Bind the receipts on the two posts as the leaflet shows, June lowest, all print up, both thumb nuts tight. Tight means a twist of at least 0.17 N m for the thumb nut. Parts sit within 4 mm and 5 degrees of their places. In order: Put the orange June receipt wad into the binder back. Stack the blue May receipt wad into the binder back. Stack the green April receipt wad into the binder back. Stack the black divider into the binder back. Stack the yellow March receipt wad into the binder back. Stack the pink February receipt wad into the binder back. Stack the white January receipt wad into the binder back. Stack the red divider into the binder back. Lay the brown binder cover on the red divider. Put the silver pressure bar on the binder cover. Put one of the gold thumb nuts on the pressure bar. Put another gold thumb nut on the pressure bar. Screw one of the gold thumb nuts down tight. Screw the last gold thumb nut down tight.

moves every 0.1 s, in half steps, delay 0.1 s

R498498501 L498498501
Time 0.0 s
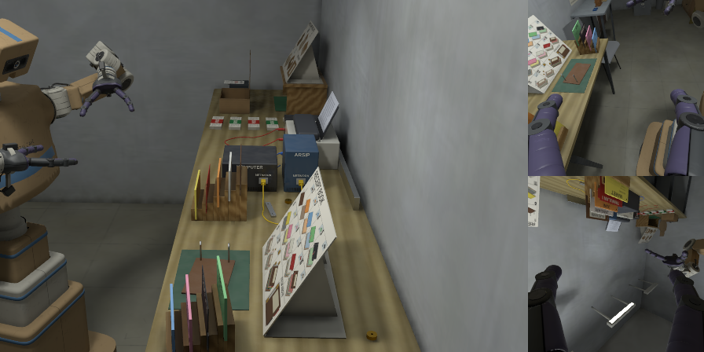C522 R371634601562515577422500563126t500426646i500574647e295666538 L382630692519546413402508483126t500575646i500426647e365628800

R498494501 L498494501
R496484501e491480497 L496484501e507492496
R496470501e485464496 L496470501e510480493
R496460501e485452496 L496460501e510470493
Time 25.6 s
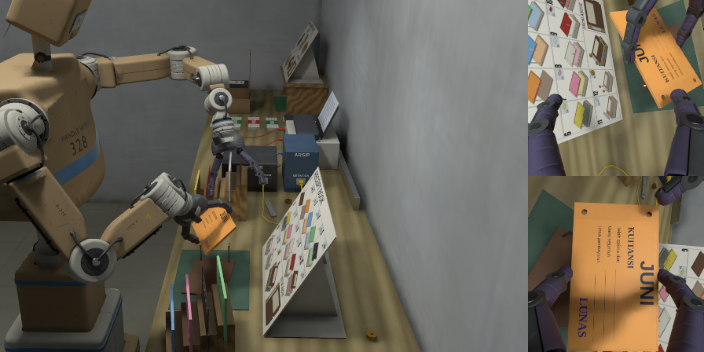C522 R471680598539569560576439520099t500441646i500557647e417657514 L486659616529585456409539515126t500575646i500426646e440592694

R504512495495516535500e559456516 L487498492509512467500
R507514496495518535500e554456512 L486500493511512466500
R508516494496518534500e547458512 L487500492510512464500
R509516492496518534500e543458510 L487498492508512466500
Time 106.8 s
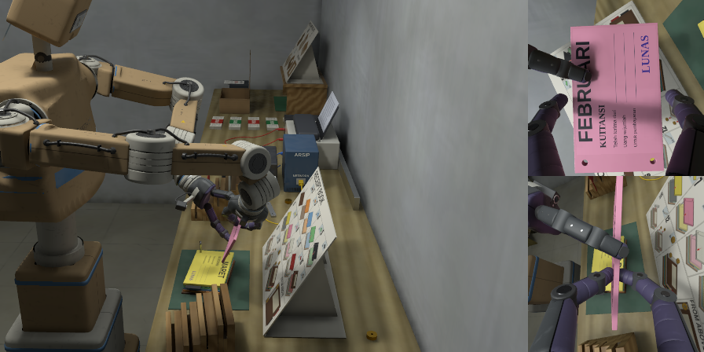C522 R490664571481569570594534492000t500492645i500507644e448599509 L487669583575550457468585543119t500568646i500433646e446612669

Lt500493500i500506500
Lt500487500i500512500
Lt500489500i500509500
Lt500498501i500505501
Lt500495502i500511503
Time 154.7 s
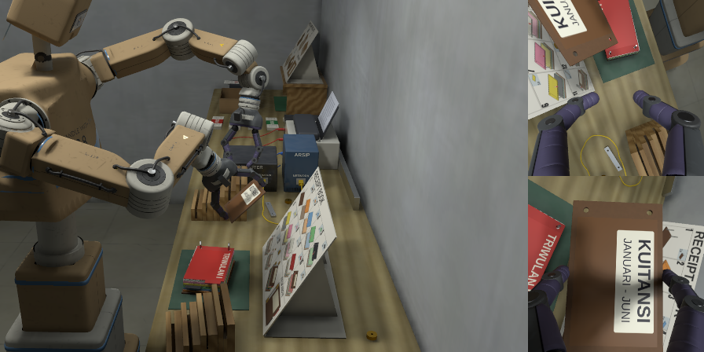C522 R492661597548576543575439524109t500437646i500562647e446618515 L487649639487595471405497532041t500529646i500472647e442571676

R499570496509508535500 L486492529513532484500e487474506
R491568494508510533500 L485496527513532484500e491486511
R480560492508512533500 L485498527513532484500
R472550490507516532500 L485500527513532484500
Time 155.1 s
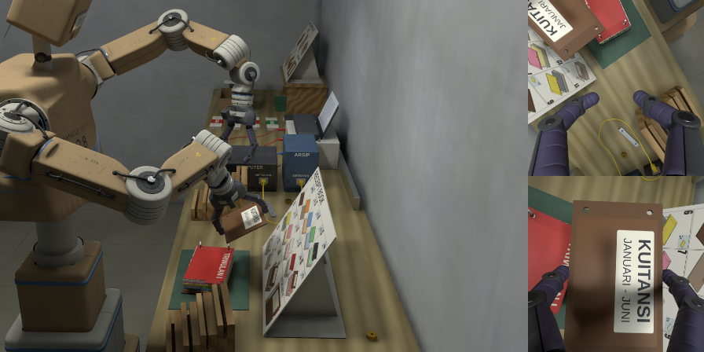C522 R490677596529584546591462513109t500437646i500562647e444624517 L485648647495599484417505556041t500529646i500472647e437565681

R466542489506518530500 L485502525513532484500e492496520
R462538490504518531500 L485504525513534484500e493500522
R462536490504518531500 L484506523513534484500
R462538490504518531500 L483508521512534485500
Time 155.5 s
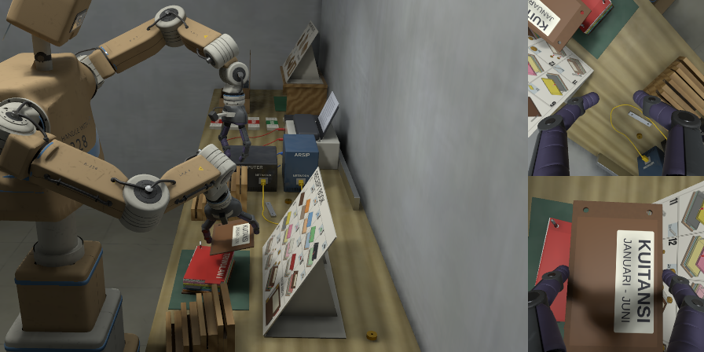C522 R484685594517587546598481501109t500437646i500562647e443627517 L483650652504600492432508573041t500529646i500472647e435564685

R463538489505518528500 L481512518512534485500
R473542492502512521500 L480518516512534485500e491508526
R486542493501506512500 L478520515510532483500e495518528
R493526497 L479526512509534484500e495516525
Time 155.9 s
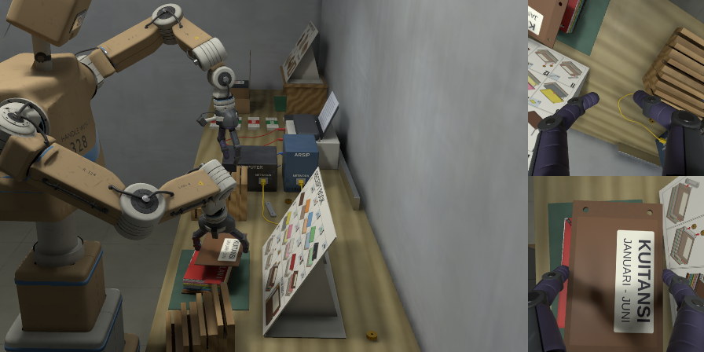C522 R477696592506588547599499490109t500437646i500562647e440633518 L479654656515599498456508589041t500529646i500472647e432564693

L477528508510534486500e496512519
L474532508510534486500
R498498497 L476532507510534486500
L477532508509534484500e497534528
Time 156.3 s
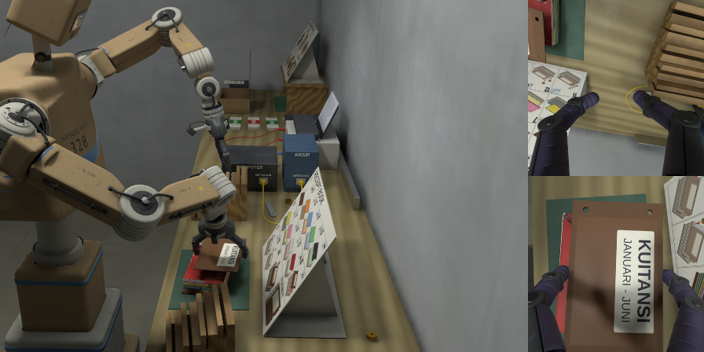C522 R477697593506588547599499490109t500437646i500562647e440633518 L476660658524597500477506597041t500529646i500472647e431566697

L478528507510532486500e497534528
R497496499 L480524506508526487500
L485516503506518491500
L491506501502510496500
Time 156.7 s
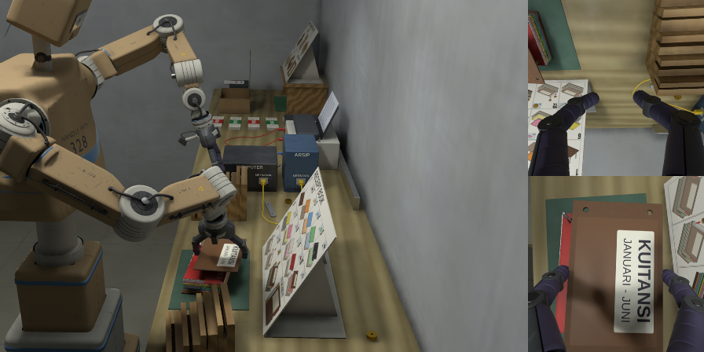C522 R477697593506588547599499490109t500437646i500562647e440633518 L472666660533594500499501600041t500529646i500472647e430572702

hold
hold
hold
hold
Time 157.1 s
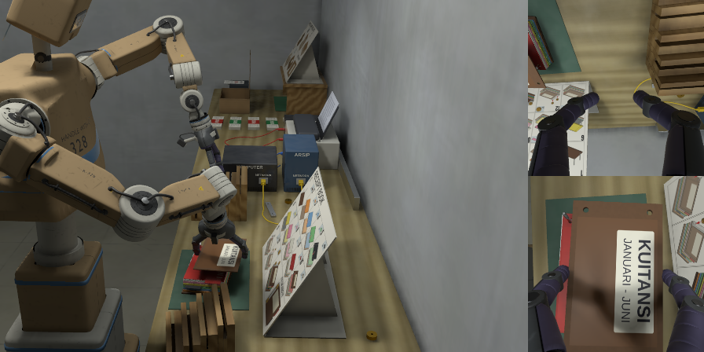C522 R477697593506588547599499490109t500437646i500562647e440633518 L472667660534594499502500600041t500529646i500472647e430573703

hold
L499496496
hold
L501498497
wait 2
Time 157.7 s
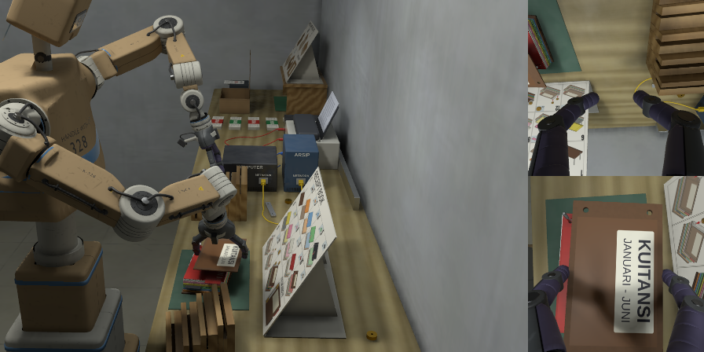C522 R477697593506588547599499490109t500437646i500562647e440633518 L472667660534594499502500600041t500529646i500472647e430573703

R473498499 L496496498
R452498501503500501500
R455500501
R473500499501500502500
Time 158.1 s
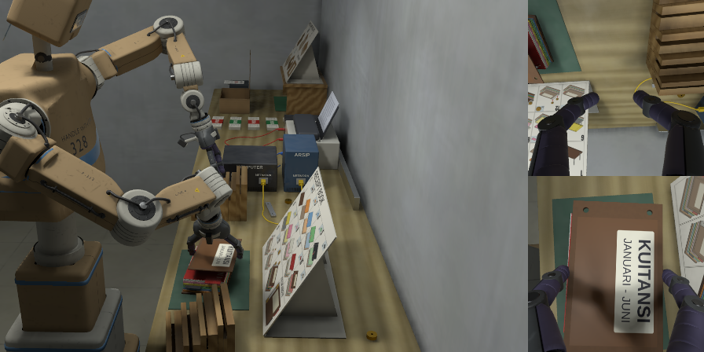C522 R473697593506588548599499490109t500437646i500562647e438636516 L472667660534594499502500600041t500529646i500472647e430573703

R487504499
R494506499
R497506499
R498506497
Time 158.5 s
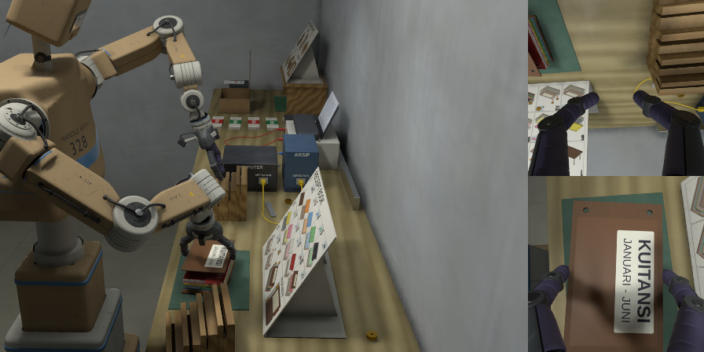C522 R469698593505588548599500490109t500437646i500562647e436638515 L472667660534594499502500600041t500529646i500472647e430573703

R499506498
R498504501
R498504501
R496506498
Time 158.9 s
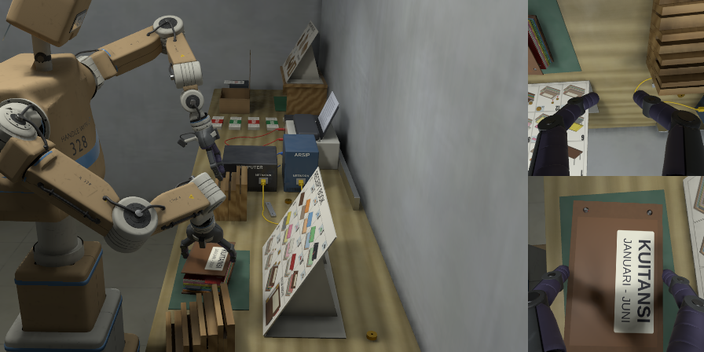C522 R469700593505587548599500490109t500437646i500562647e436638516 L472667660534594499502500600041t500529646i500472647e430573703

hold
R498498497
hold
hold
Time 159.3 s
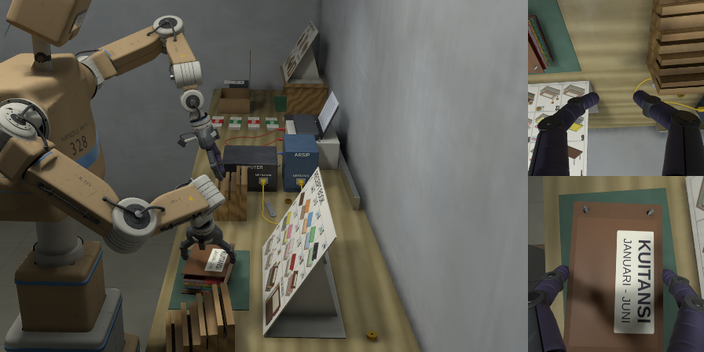C522 R469701593505588548599500490109t500437646i500562647e436639515 L472667660534594499502500600041t500529646i500472647e430573703

R499508498
R498516497
R496512498
hold
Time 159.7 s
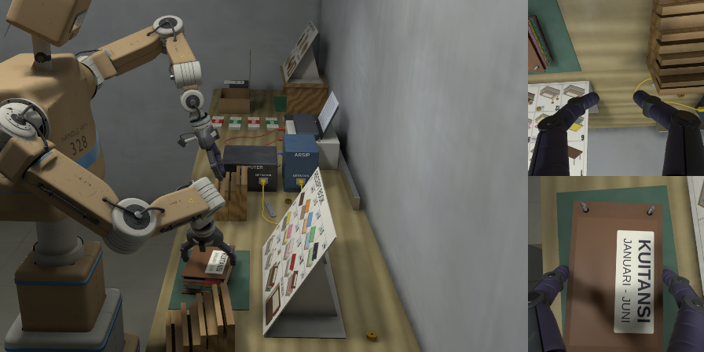C522 R469704593505588548599500490109t500437646i500562647e435640516 L472667660534594499502500600041t500529646i500472647e430573703

hold
hold
R499498498t500503500i500498500
R499496498t500501500i500500501
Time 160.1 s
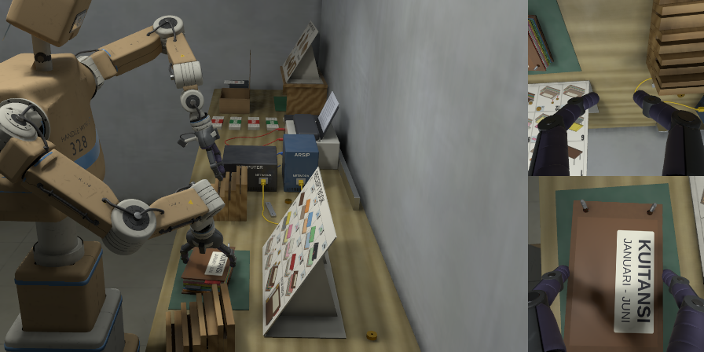C522 R469704593505588548599500490109t500437646i500562647e435640516 L472667660534594499502500600041t500529646i500472647e430573703

R497480499t500498500i500502500
R497456499502502499500t500495500i500504500
R499430503506504501500t500492500i500507500
R501412504507504503500t500493500e525460490
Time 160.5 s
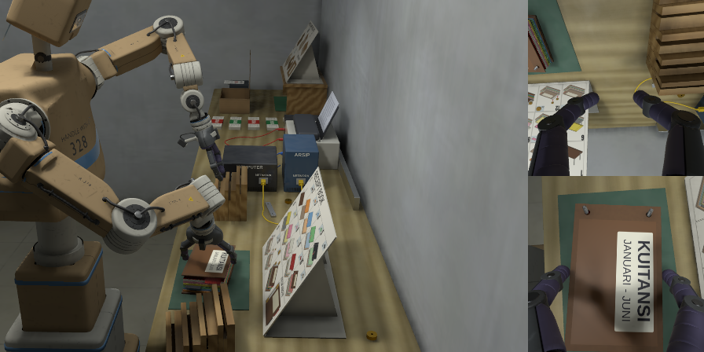C522 R469698593506587549599500489116t500434646i500566647e436638515 L472667660534594499502500600041t500529646i500472647e430573703

R498404501e537434487
R492408496497500502500i500501500e541418489
R493422493496498501500e535424495
R496444493494494499500e525438498
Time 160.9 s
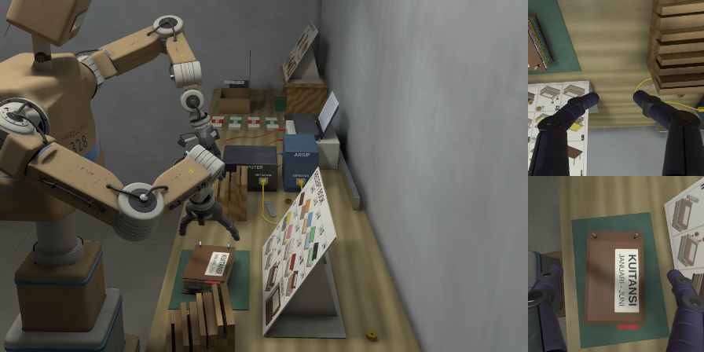C522 R469679594506587550599501487126t500428646i500572647e444624512 L472667660534594499502500600041t500529646i500472647e430573703

R499472496
R501488497
hold
hold
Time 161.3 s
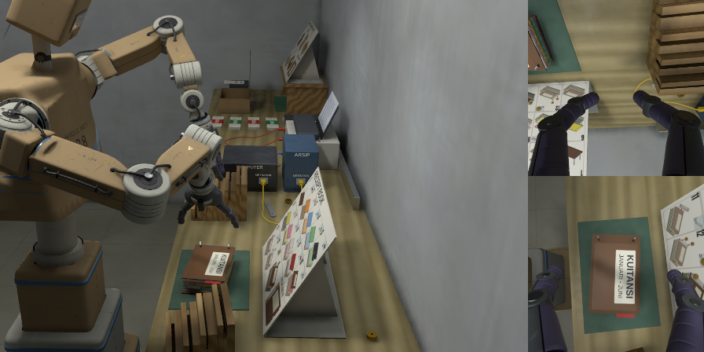C522 R469674593505587548599500489126t500428646i500572647e445619512 L472667660534594499502500600041t500529646i500472647e430573703

B501500499
B506501493
B515502482
B524504471
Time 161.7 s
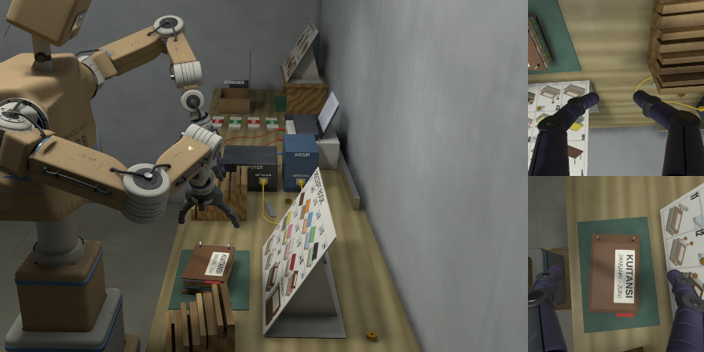C522 R470674592506587548599500488126t500428646i500572647e446619511 L474666659534594498503500600041t500529646i500472647e436573702

B530505464
B532505460
B531504462
L493494497 B525503470
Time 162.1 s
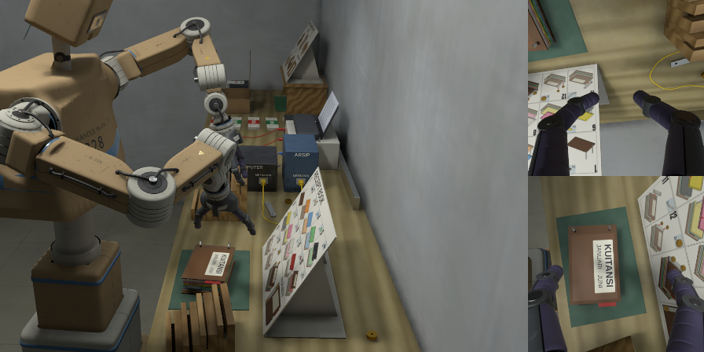C522 R484675583511587547597500477126t500428646i500572647e450619504 L494667649534594495514500599041t500529646i500472647e460573696

B516502481
hold
hold
hold
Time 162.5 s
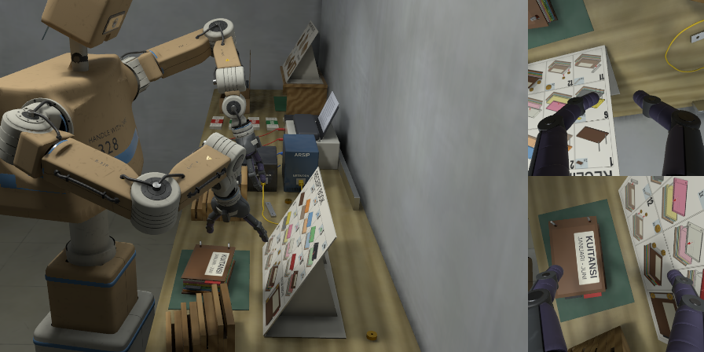C522 R488675578513587547596500473126t500428646i500572647e451619502 L502667644533594493519500598041t500529646i500472647e468572693

hold
hold
hold
hold
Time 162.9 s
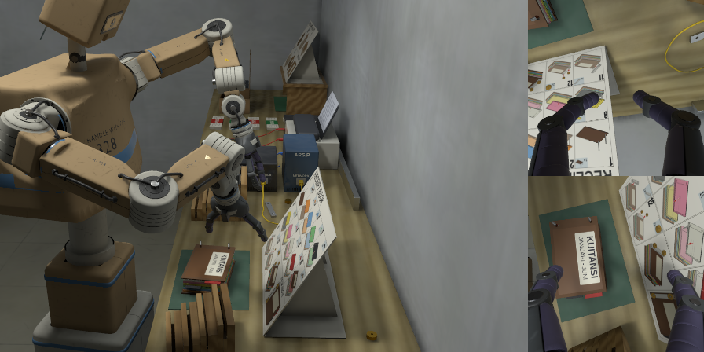C522 R488674578513587547596500473126t500428646i500572647e451619502 L502667644534594493518500598041t500529646i500472647e468573693

hold
Lt500501500i500499500
Lt500510503i500490502
Lt500523504i500474503
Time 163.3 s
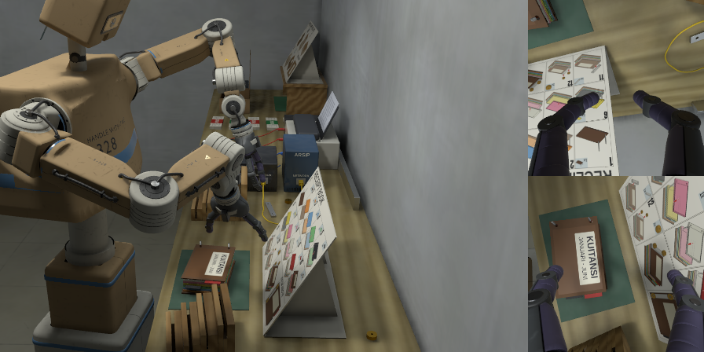C522 R488674579513587547596500473126t500428646i500572647e451619502 L502667644534594493518500598041t500529646i500471647e467573693

Lt500536502i500462501
Lt500533498i500463497
Li500476496
Lt500514496
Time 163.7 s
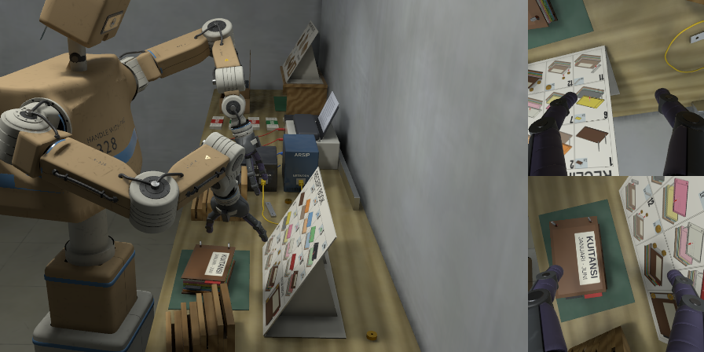C522 R488674579513587547596500473126t500428646i500572647e451619502 L502667644534594493518500598117t500566648i500433648e467573693

hold
Lt500504499
Lt500499500
R497496495499498498500 L498496501500496500500t500489500i500510500
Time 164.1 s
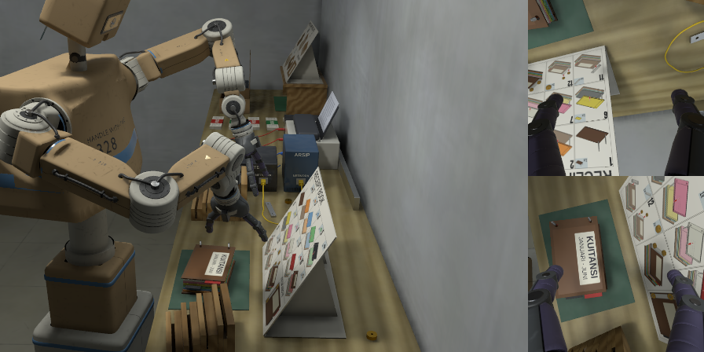C522 R488674579513587547596500473126t500428646i500572647e451619502 L502667644534594493518500598126t500576646i500427647e467573693

R498496487496492493500e504482492 L500494510498490501500t500487500i500512500
R500496476490484490500e506464484 L501490519497480502500t500488500i500512500
R502494467485476486500e507456481 L502486528496472505500t500491500i500511500e495510521
R504492459483472482500e502462482 L504484534496466505500t500493500i500511500e493514522
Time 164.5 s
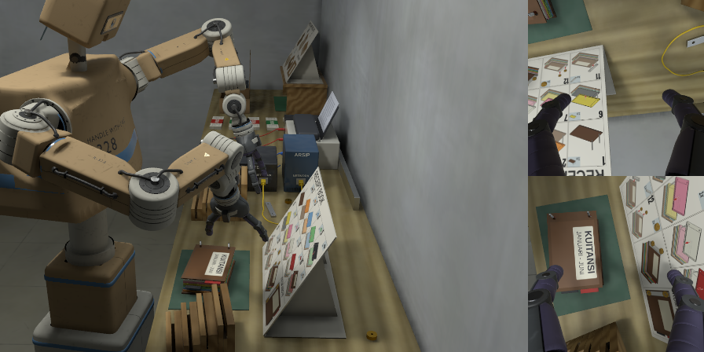C522 R488674576514589544598495479126t500428646i500572647e451616500 L502666646533594495511502599109t500563646i500438647e467573695

R504494456483472482500e501462480 L504484538494462506500t500495500i500511500
R503494454482470481500e499458477 L504484538494460506500t500495500i500511500
R503494454482470481500 L504484538496462505500t500494500i500511496
R501494456482470481500 L504486538496462505500t500493500i500511493
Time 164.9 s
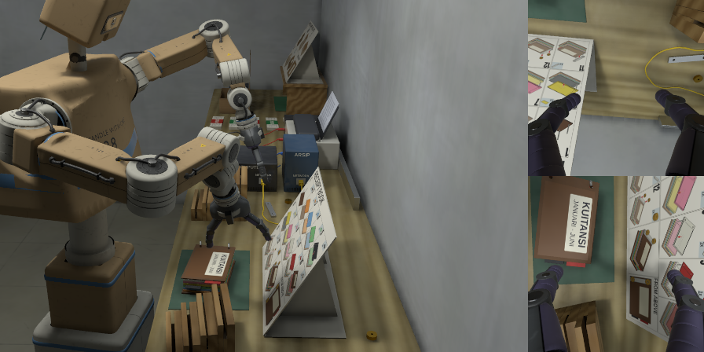C522 R490674567517591536598481501126t500428646i500572647e451607496 L504663654530596499484506599089t500555646i500450647e464574700

R501494456480470482500 L504490538494462506500t500492500i500512487
R500492454482470483500 L505496535493464504500t500492498i500512487
R500492454480470485500e494464480 L506502537496464505500t500492495i500511491
R500494450480470485500e493464483 L504508538496462505500t500492492i500511495
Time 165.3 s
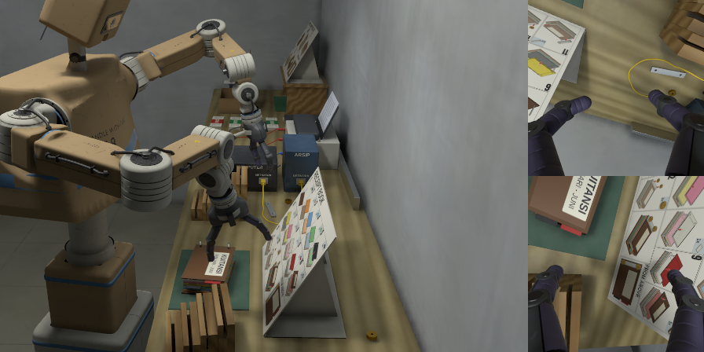C522 R491673556523593528591469529126t500428646i500572647e450601490 L505662664525597503455509589060t500545645i500468633e462575704

R500492450479470487500e492472481 L504514538494462506500t500491489i500509498
R497492449481470489500 L506518537493462504500t500489488i500506499e498514508
R494494448479468490500 L502524539496462505500t500490492
R496488447478468489500 L506520537496462505500t500492496
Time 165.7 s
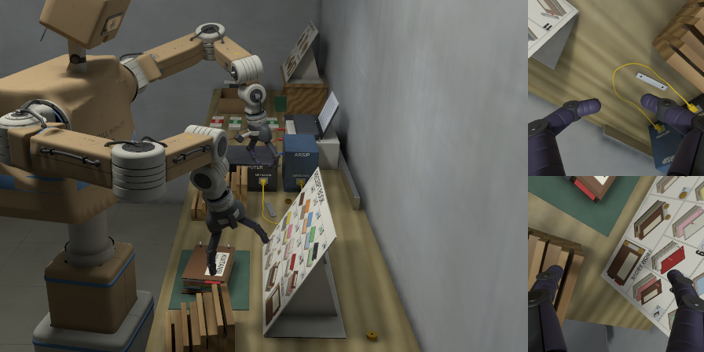C522 R491672547526594520580467550126t500428646i500572647e448597487 L507666671520598505434510575041t500534634i500477631e461578706

R493492447479468490500e487472480 L503528537496462505500t500494499
R493492447479468490500e485472478 L504530538495462503500t500495499
R490490446478468493500e486476483 L504536538493462504500t500495499
R489492447478468493500 L504542538493462504500t500497500
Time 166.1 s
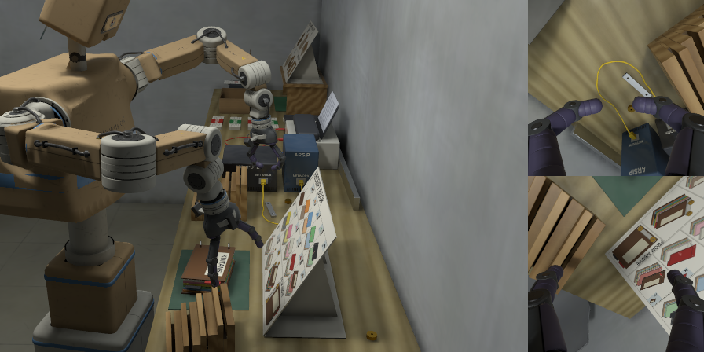C522 R490670536530595512563471572126t500428646i500572647e445591482 L508672679514599506416509553031t500525630i500477631e461581707

R486492447479468495500 L504546538496464505500
R485488445478468496500 L506548537496464505500
R482492445479468497500e480476482 L504556538495464503500
R480492446479468497500e479468483 L504562538495462503500
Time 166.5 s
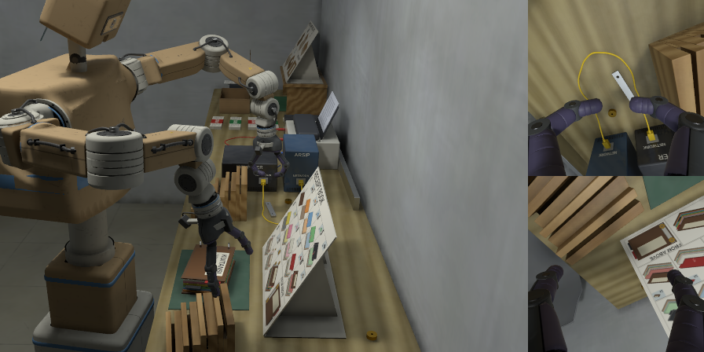C522 R487669523532595504540483590126t500428646i500572647e439587476 L510684688507600505403506525028t500523630i500477631e462590708

R480490446477468498500 L504564541495462503500
R484490451479470497500 L504564538493462504500
R486494461484476498500 L504564538493462504500
R489494473490486500500 L504556534495466503500
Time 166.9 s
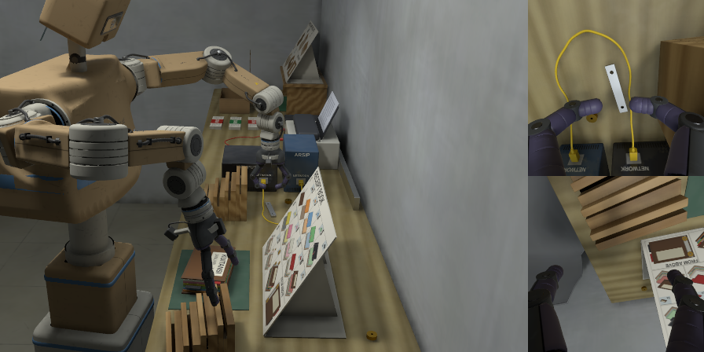C522 R484667513534594498520495598126t500428646i500572647e435584472 L511696696503600502400503500028t500523630i500477631e464597706

L502544528497474502500
R497498495497498499500 L501530519498482501500
hold
L498500501
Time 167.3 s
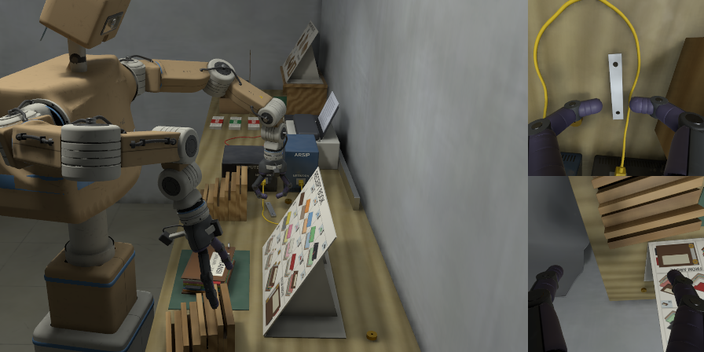C522 R483667510534594496514500599126t500428646i500572647e433583471 L512707702499600500402499480028t500523630i500477631e466605703

hold
hold
L496514498t500500499i500502499
L496534498t500494497i500511495
L496538498t500498499i500505498
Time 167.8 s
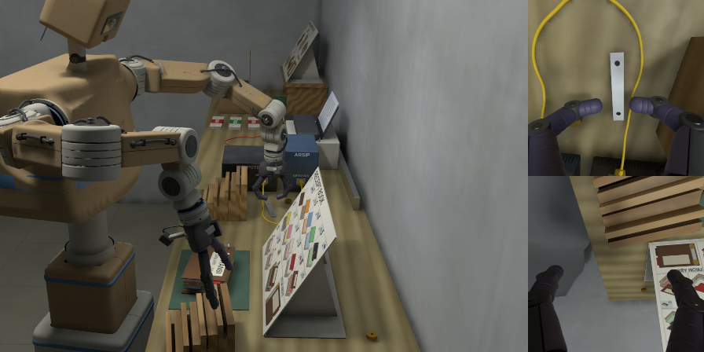C522 R483667510534594495513500599126t500428646i500572647e434583471 L512708702500600500402500480028t500522630i500478630e466606702

L499530498t500491496i500514494
L497526499t500502502i500496503
L497522499t500502502
L496512498
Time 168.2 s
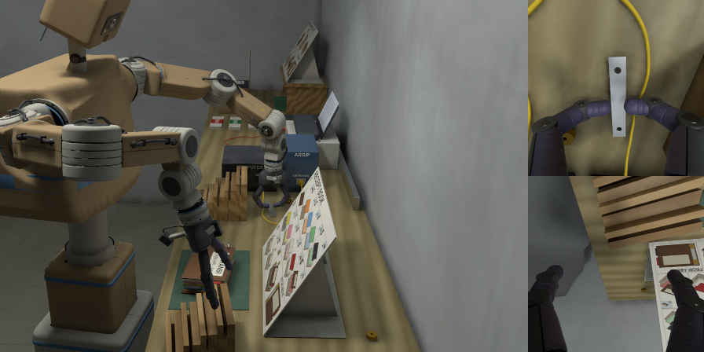C522 R483667510534594495513500599126t500428646i500572647e434583471 L512716702500600500402500480011t500516627i500488626e467612699

Lt500504504
R498498501 Lt500505505
Lt500506506
Lt500500505i500505500
Lt500499504
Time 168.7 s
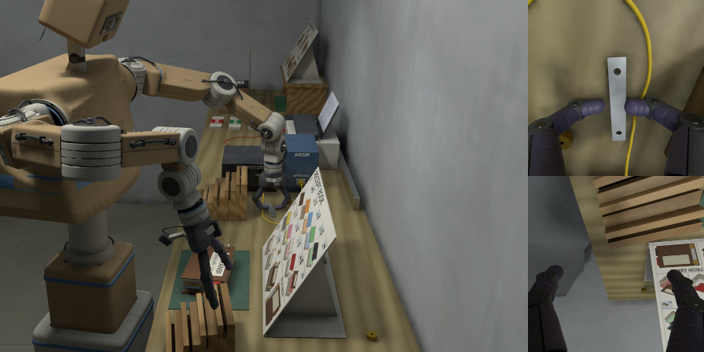C522 R483667510534594495514500599126t500428646i500572647e434583471 L512717702500600500402500480020t500517626i500480630e467614698

Lt500499504
Lt500500504i500505500
Lt500500504i500505500
Li500505500
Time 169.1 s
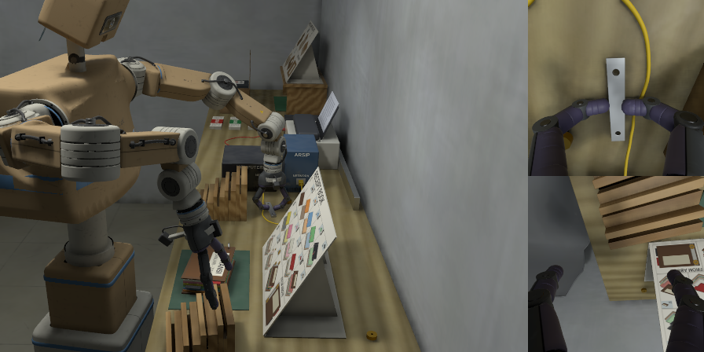C522 R483667510534594495514500599126t500428646i500572647e434583471 L512717702500600500402500480011t500514627i500486631e467614698

Lt500504503i500502499
Lt500502502i500504497
hold
Lt500500502i500505497
Li500505498
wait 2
L496496501t500500503i500504498
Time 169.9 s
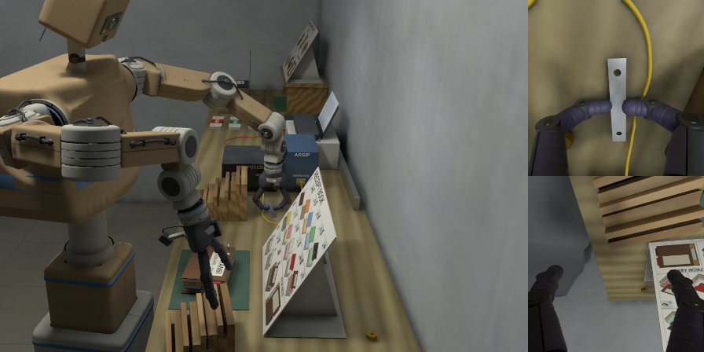C522 R483667510534594495513500599126t500428646i500572647e434583471 L512717702500600500402500480010t500514626i500488630e467614698

L496490501t500504504i500498500
Lt500507504i500491501
L494494499t500509503i500489501
Lt500508503
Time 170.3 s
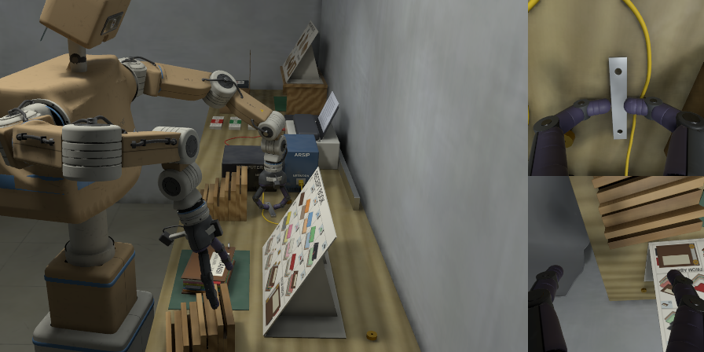C522 R483667510534594495513500599126t500428646i500572647e434583471 L512716702500600500402500480016t500517629i500484630e467613699

L497496499t500507502
Lt500502500
Lt500499499
hold
L496500501
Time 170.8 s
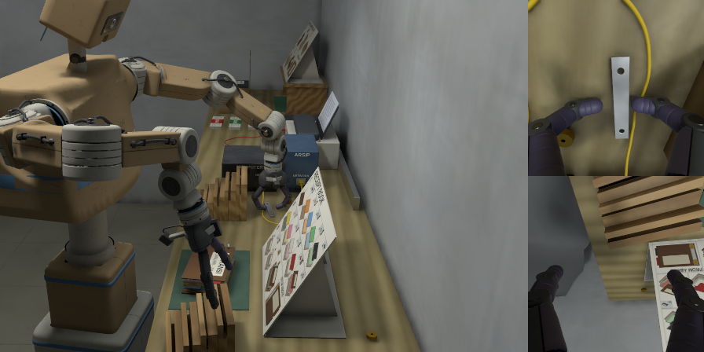C522 R483667510534594495514500599126t500428646i500572647e434583471 L512716702500600500402500480029t500524630i500478631e467613699

L494502502
L494502502
hold
L501498502
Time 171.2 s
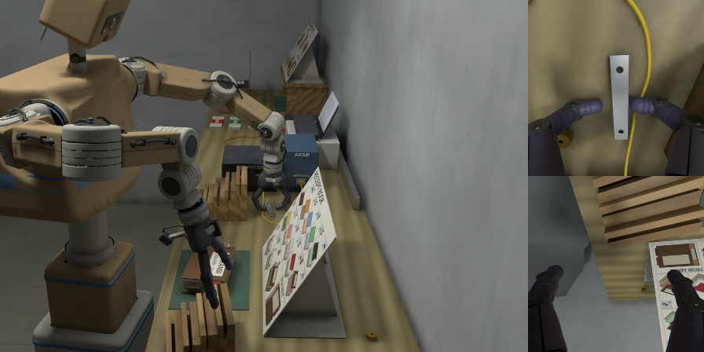C522 R483667510534594495513500599126t500428646i500572647e434583471 L512717703500600500402500480029t500523630i500478631e467613699

L506498501
L508500502
L508502502
L508502502
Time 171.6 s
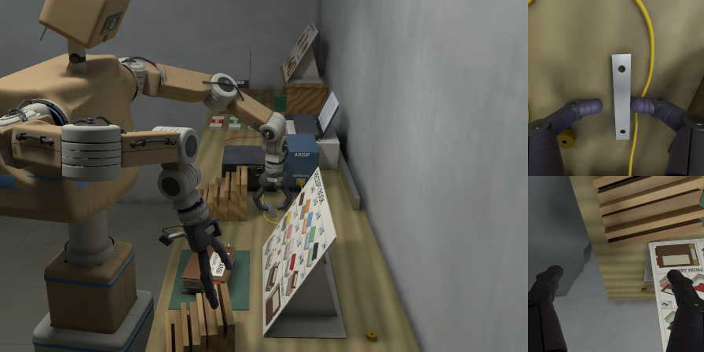C522 R483667510534594495514500599126t500428646i500572647e434583471 L513718703499600500402499480029t500524630i500478631e468614697

L506502501
L503502501
Lt500498501
hold
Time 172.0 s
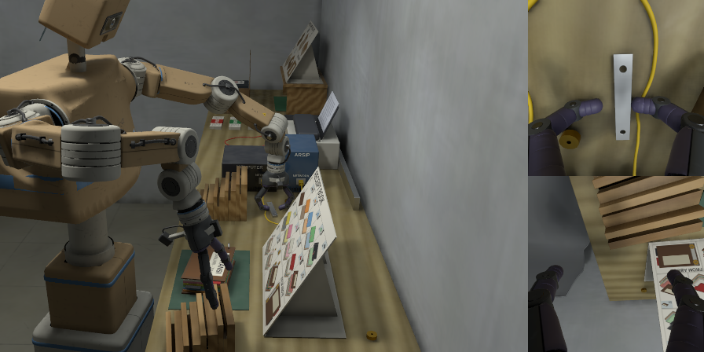C522 R483667510534594495513500599126t500428646i500572647e434583471 L514718703499600500402499480030t500524630i500478631e469616694

hold
L492504498t500500501i500498500
L486504497
L482502498t500501501i500498500
L481502496t500503502
